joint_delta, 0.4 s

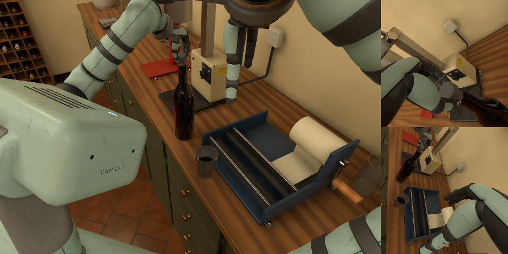R joints 165 78 -80 101 -116 144 -172, 292 -180 477, 0 0 -100, 100 0 0, 81, tips 13 -10 103, 18 89 104, 3 90 105. L joints 104 26 -30 64 82 -113 66, 652 24 317, 17 -4 -98, -95 25 -17, 25, tips 13 -19 105, 18 -58 106, 4 -57 105. Torso joints 204. Camera -10 -206 646, 72 22 -66, 29 -96 -1

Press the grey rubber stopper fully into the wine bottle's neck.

L516489501455522484491485t501487497i499509498m500505498
